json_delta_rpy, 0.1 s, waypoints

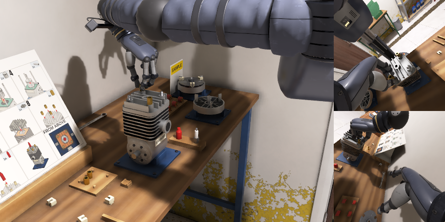R 600 -327 1092, 0 0 -100, 48 88 0, 96, tips 15 -12 123, 24 104 125, 7 106 125, -10 40 66, -21 39 59. L 493 -65 1020, 0 1 -100, 95 -31 0, 8, tips 14 -34 124, 24 -57 126, 6 -57 125, -10 -43 56, -22 -42 51. Base. Camera 176 841 1380, 24 -88 -42, -97 -25 -1

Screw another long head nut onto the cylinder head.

{"right": {"position": {"x": -0.1, "y": 0.1, "z": -0.1}, "rotation": {"roll": -0.2, "pitch": 0.1, "yaw": -0.1}, "thumb": {"thumb_x": -0.1, "thumb_y": -0.1, "thumb_z": 0.0}, "index": {"index_x": 0.0, "index_y": 2.3, "index_z": -1.5}, "middle": {"middle_x": 0.0, "middle_y": 0.2, "middle_z": 0.0}, "ring": {"ring_x": 0.0, "ring_y": -0.2, "ring_z": -0.8}, "little": {"little_x": 0.3, "little_y": 0.0, "little_z": 0.0}}, "left": {"position": {"x": 0.4, "y": 0.7, "z": 0.3}, "rotation": {"roll": -0.2, "pitch": -0.1, "yaw": 0.4}, "grip": 0.16, "thumb": {"thumb_x": 0.0, "thumb_y": 4.1, "thumb_z": 0.0}, "index": {"index_x": 0.0, "index_y": -5.5, "index_z": 0.0}, "middle": {"middle_x": 0.0, "middle_y": -5.0, "middle_z": 0.0}, "ring": {"ring_x": -0.3, "ring_y": 0.6, "ring_z": 0.1}, "little": {"little_x": 0.5, "little_y": 0.3, "little_z": 0.2}}, "base": {"forward": 0.6, "left": 0.0, "turn_left": 0.0}}
